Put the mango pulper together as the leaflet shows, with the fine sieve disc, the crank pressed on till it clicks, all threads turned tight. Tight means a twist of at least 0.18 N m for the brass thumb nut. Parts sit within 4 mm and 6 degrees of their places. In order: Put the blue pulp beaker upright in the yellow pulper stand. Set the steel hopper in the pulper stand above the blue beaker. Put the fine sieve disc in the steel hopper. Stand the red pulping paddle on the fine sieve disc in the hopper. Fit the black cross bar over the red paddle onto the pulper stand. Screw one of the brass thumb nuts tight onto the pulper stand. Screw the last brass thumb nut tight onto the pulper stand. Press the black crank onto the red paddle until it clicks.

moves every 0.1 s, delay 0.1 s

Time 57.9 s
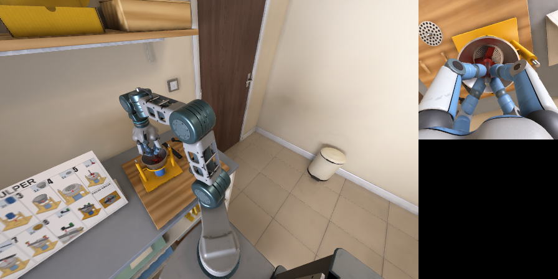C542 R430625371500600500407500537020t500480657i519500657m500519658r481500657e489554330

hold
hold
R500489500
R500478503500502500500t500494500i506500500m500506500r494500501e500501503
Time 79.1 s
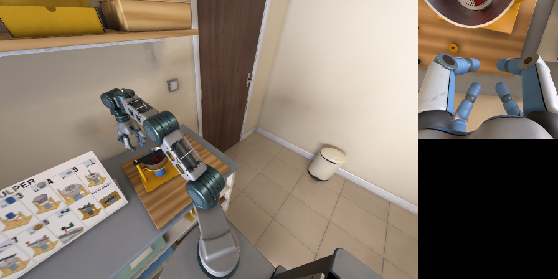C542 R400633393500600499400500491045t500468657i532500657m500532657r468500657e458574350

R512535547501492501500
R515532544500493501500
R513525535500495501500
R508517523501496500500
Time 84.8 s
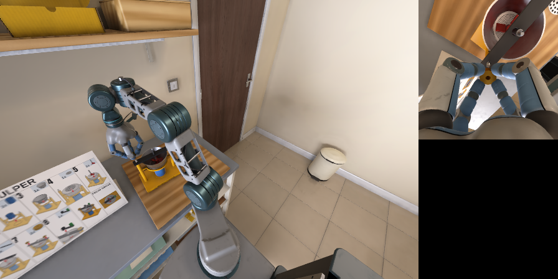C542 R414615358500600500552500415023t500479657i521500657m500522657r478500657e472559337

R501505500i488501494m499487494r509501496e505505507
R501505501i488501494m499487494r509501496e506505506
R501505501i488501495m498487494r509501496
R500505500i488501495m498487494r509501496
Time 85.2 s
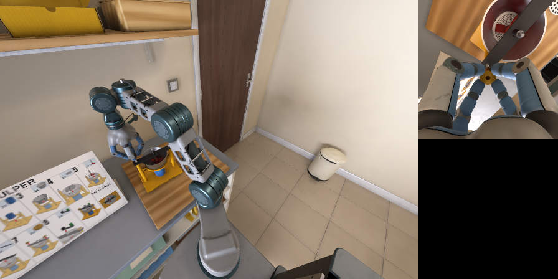C542 R414617358500600500552500414023t500479657i520500657m500522657r478500657e473561339

R500505500i488501495m498487494r509501496
R500504500i488501494m498487494r509501496
R500505500i488501494m498487494r509501496e504505503
R500505500i488501494m498487494r509501496
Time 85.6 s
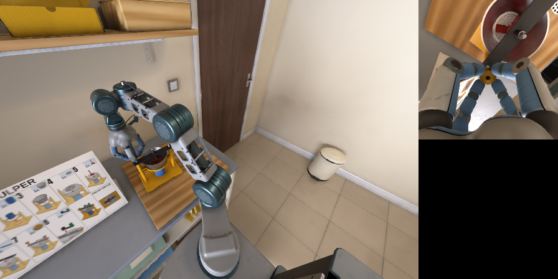C542 R414619358500600500552500414023t500479657i520500657m500522657r478500657e473563341

R501504501i488501495m498487494r509501496
R500504500i488501495m498487494r509501496
R500505500i488501495m498487494r509501496
R500505500i488501494m498487494r509501496
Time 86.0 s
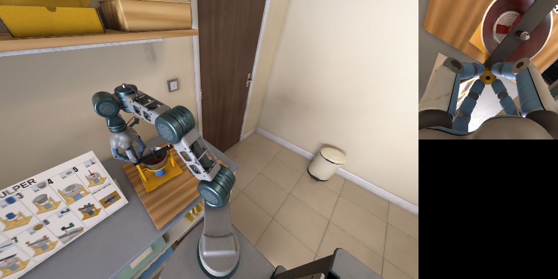C542 R414622358500600500552500414023t500479657i521500657m500522657r478500657e474566342

R500505500i488501494m498487494r509501496
R500505500i488501494m498486494r509501496
R500505500i488501494m498486493r509501496
R500505500i488501494m498486493r509501496e504505500
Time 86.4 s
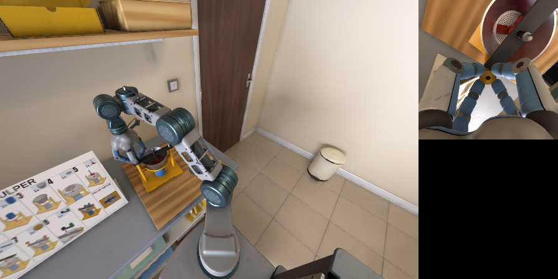C542 R414624358500600500552500414023t500479657i520500657m500522657r478500657e474567343

Ri488501494m498486493r509501496e504502499
R500499500i488501495m498487494r509501497e497499501
Ri489501495m498487494r509501496
Ri489501495m498487494r509501496
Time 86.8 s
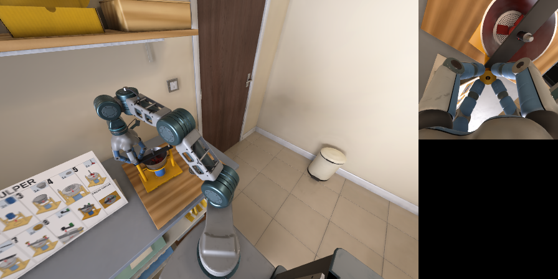C542 R414624358500600500552500414023t500479657i521500657m500522657r478500657e474568343

Ri488501494m498486494r509501496
Ri488501495m498486494r509501496
Ri488501495m498486494r509501496
R500500499500506500500i488501495m498486494r509501496
R501500499500517500500i488501494m498486493r509501496
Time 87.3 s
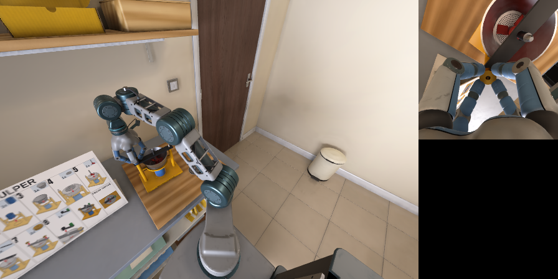C542 R414624358500600500551500414023t500479657i521500657m500522657r478500657e474568343

R501500499500531500500i488501494m498486493r509501496
R501500499500546500500i489501495m497487494r509501496
R501500499500556500500i489501495m497487494r510501496
R501500499500559500500i489501495m497487494r510501496
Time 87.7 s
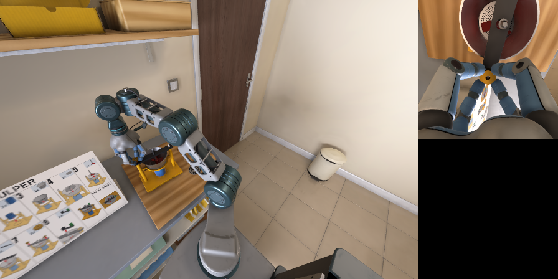C542 R414624358500600500489500401023t500479657i520500657m500521657r478500657e477568342

R501500499500559500500i489501495m497487494r510501496
R501500499500559500500i489501495m497487494r510501496
R501500499500560500500i489501495m497487494r510501496
R501500499500560500500i489501495m497487494r510501496
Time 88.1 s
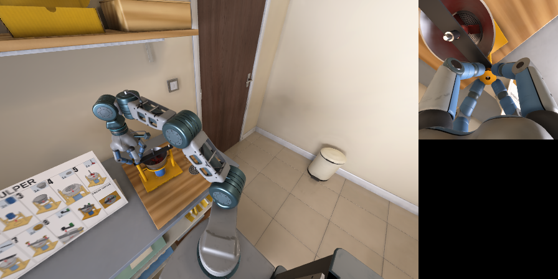C542 R414624358500600500423500436023t500479657i520500657m500521657r478500657e479568339

R501500499500559500500i489501495m497486494r510501496
R501500499500559500500i489501495m497486494r510501496
R501500499500560500500i489502495m497486494r510501496
R501500499500560500500i489502495m497486494r510501496
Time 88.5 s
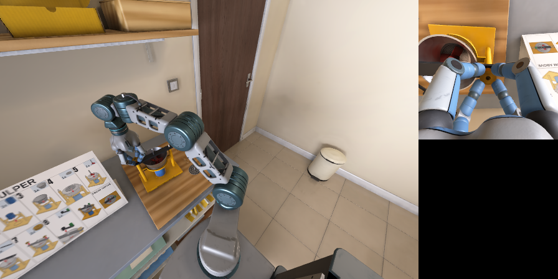C542 R414624358500600500402500518023t500480657i520500657m500522658r478500657e482567336

R501500499500559499500i489502495m497486493r510501496
R500500499500559499500i489502495m497486493r510501496
R500500499500559500500i489502495m497486493r510501496
R501500499500559500500i489502495m497486494r510501496
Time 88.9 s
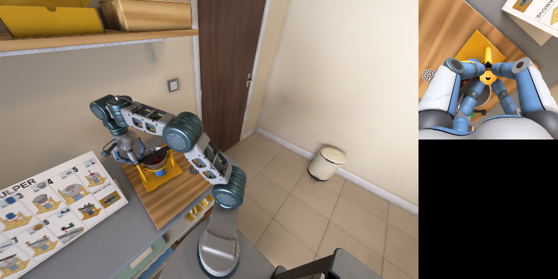C542 R414624358500600500451500587023t500480657i520500657m500522657r478500657e481566333

R500500499500559500500i489502495m497486494r510501496e499506500
R500500499500560500500i489502495m497486494r510501496
R501500499500560500500t499509496i489502495m497486494r510501496
R501500499500559500500i489502495m497486494r510501496
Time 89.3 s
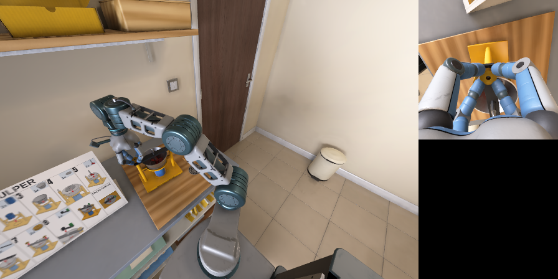C542 R414624358500600500536500593023t500480657i521500657m500522658r478500657e481568333

R501500499500559500500i489502495m497486494r510501496
R500500499500559500500i489502495m497486493r510501496
R501500499500559499500i489502495m497486493r510501496
R501500499500559499500i489502495m497486493r510501495
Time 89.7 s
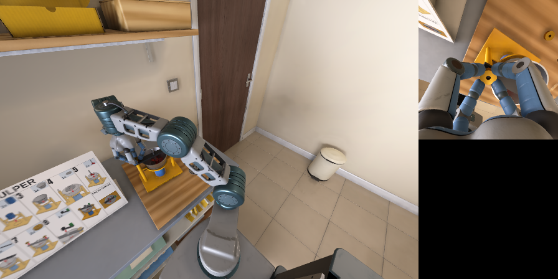C542 R414624358500600500595501532023t500480657i521500657m500522657r478500657e477569331

R500500499500553500500i489502495m497486494r510501496
R501500499500542500500i489502495m497486494r510501496
R500500499500528499500i489502495m497486494r510501496
R500500499500513499500i489502495m497486493r510501495
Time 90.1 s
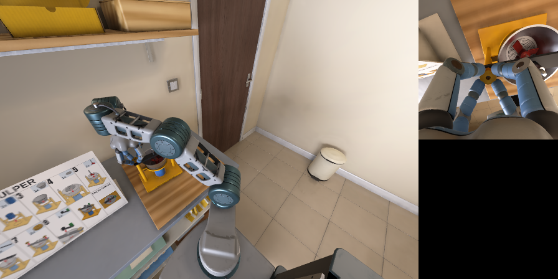C542 R414624358499600500593500463023t500479657i521500657m500522657r478500657e472569330

Ri489502495m497486493r510501495
Ri489502495m497486493r510501495
Ri489502495m497486494r510501496
Rt500505498i494501498m498492497r505501498
R500500499500499500500t500501500i499500500m500499500r501500500
R500500499500498500500t500498500i502500500m500502500r498500500
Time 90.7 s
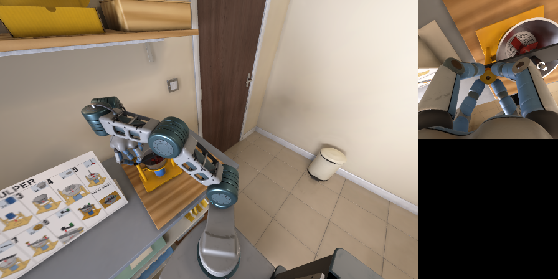C542 R414624358500600500591500458024t500479657i521500658m500522658r478500657e471568330

R500501499500497500500t500496500i504500500m500504500r496500500
R500500499500492500500t500491499i509500499m500509499r491500499
R500497500500482500500t500485499i515500499m500512499r488500500
R501496501500468500500t500489500i511500500m500510500
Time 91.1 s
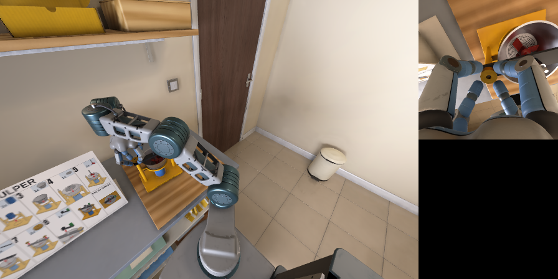C542 R414624358500600500594500467037t500472657i528500657m500528657r472500657e472568330

R501497501500454500500t500495500i506500500
R501497500500445500500i501500500m500502500
R500498500500442500500
R500499500500442501500
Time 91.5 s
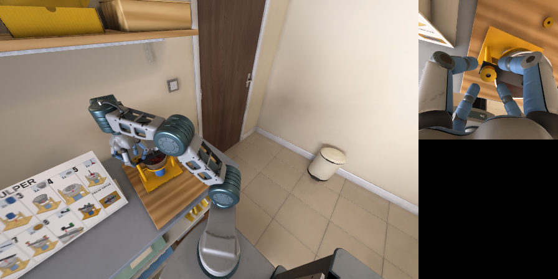C542 R414623358501600500593499536053t500464657i536500657m500535657r464500658e475566330

R500499500499442501500
R500499500499442500500
R499499500500442500500
R499499500500442500500
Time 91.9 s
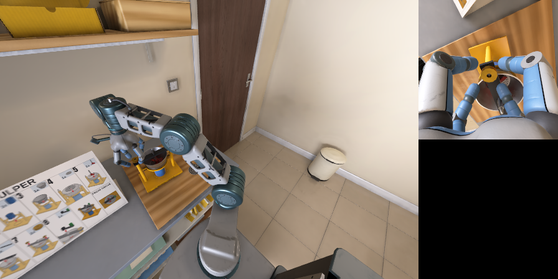C542 R414623358500600500532500595052t500464657i536500657m500535657r464500658e480566332

R500498500500442500500
R500499500499442500500e503509509
R500500500500442500500
R502501502500442500500
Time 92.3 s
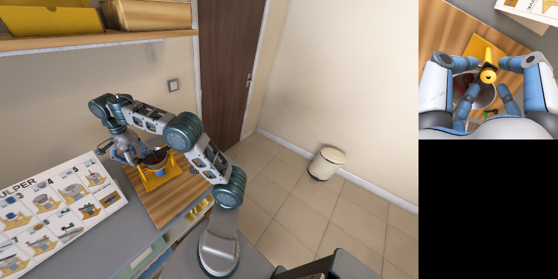C542 R414623358500600500448500585052t500464657i536500657m500535657r464500658e482566334

R500501500499442500500
R499501499499442500500
R500501500500442500500
R501501500500442500500
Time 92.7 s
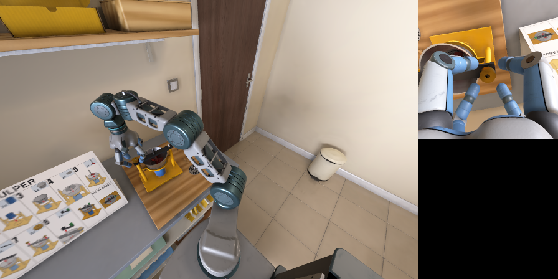C542 R414623358500600500401500515052t500464657i536500657m500535657r464500658e481567337

R500500500500442500500
R500500500500442500500
R500500500500442499500
R500501500500442499500
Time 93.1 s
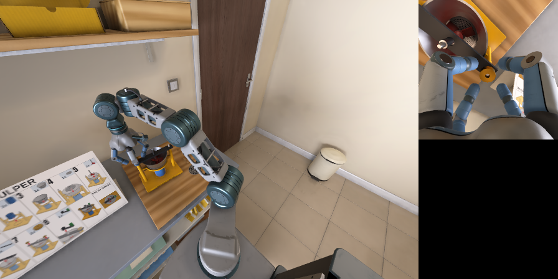C542 R414623358499600500425500434052t500464657i536500657m500535657r464500658e478567340

R500501500500441499500
R500501500500442500500t500504500i495500500m500496500r505500500
R500501500500442500500e497501502
R500503500500447499500t500504500m500496500r505500500e502500499
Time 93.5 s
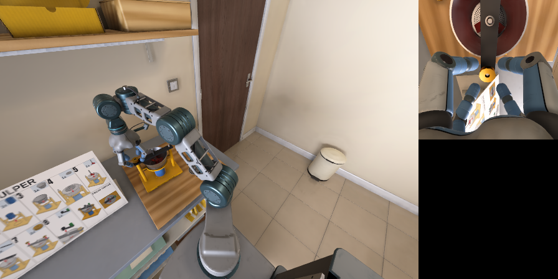C542 R414623358499600500503500400049t500466657i534500657m500534657r466500658e474567343

R501503500500459500500t500504500i496500500m500496500r504500500
R500503500500473500500t500501500i498500499m500498499r502500499
R500502500500487500500t500504499i493500498m500493498r507500498e502502500
Rt500501500i499500500m500499500r502500500
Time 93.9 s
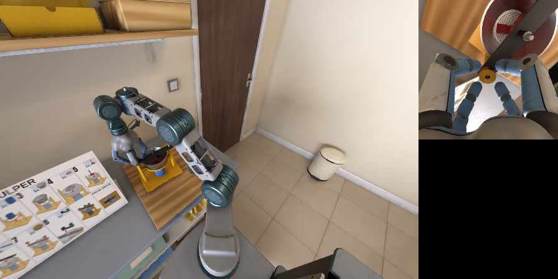C542 R414624358500600500554500416041t500470657i529500657m500530657r471500657e474568343

Rt500503499i495500499m500496499r505500499
Rt500500501i502500501m500501501r498500501
Rt500501500i498500500m500498500r502500500
R500500500500501500500t500503501i498500501m500498501r503500501
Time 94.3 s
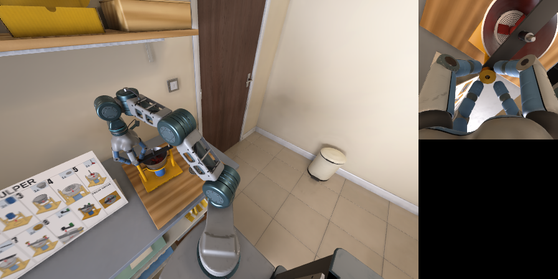C542 R414624358500600500554500416036t500472657i527500656m500527656r474500657e475568343

R500500500500506500500t500504501m500497501
R499500500500517500500t500504501i497500501m500497501r504500501
R500499500500531500500t500505500i496500500m500496500r505500500
R500500500500546500500t500501499i495500500m500495500r506500500
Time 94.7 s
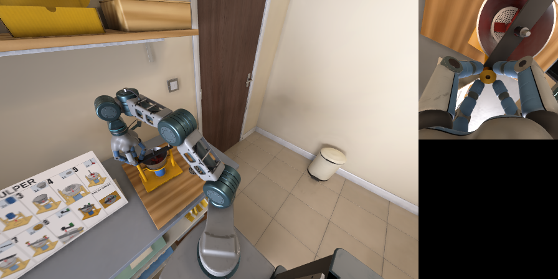C542 R414624358500600500539500408030t500475658i524500657m500524657r477500658e475568343

R500500500500555500500i495500500m500495500r501500499
R500500500500558500500i500500499m500495500r500500499
R500500500500559500500t500504499i496500498m500498498r506500497
R500500500500559500500t500507498i492500496m500494497r512500496
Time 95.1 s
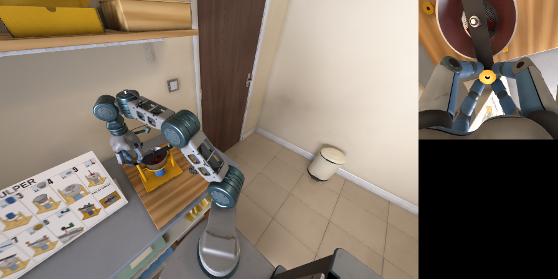C542 R414624358500600500460500408026t500476657i522500658m500520658r478500658e478568341

R500500501501559500500t500509496i487500494m500490494r516500493
R500499500501559500500m500489494
R500499500500559500500t500508497
R500499500500558500500m500489495
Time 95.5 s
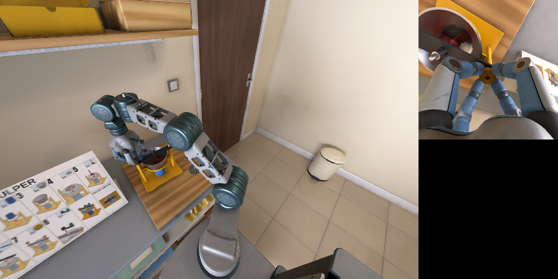C542 R414625358500600500404500473023t500478657i521500657m500520657r479500658e481569337

R500499500500558500500r514500494
R501499500500559500500e501503496
R501499500501559500500
R501499500500559500500
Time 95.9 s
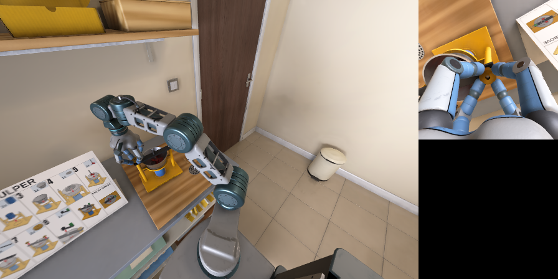C542 R414625358500600500418500557023t500478657i521500657m500520657r479500658e481568335

R501499500500559500500
R501499500500558500500
R501499500501558501500
R501500499501559500500e502496500
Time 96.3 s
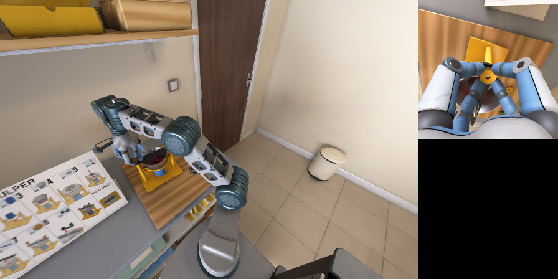C542 R414625358500600499491501600023t500478657i521500657m500520657r479500658e480569333

R501500499500559500500
R501499499500559500500e504502502
R501499499500559500500
R500499499500559500500e502501500
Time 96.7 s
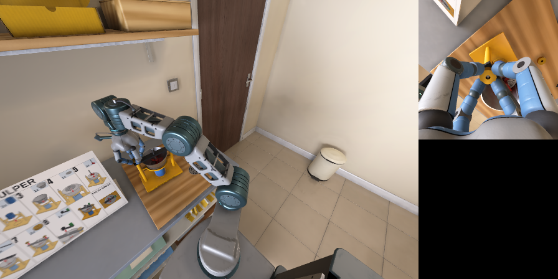C542 R414625358500600500571500570023t500478657i521500657m500520657r480500658e480569333

R500500499500559500500
R500500499500559500500
R500500499500554500500
R500500499501542500500
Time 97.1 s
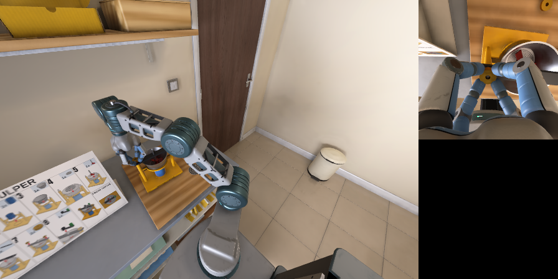C542 R414625358500600499600500490023t500478657i521500657m500520657r480500658e479570332

R500499499501527500500e492495496
R500499499500512499500
R500500499500503499500
hold
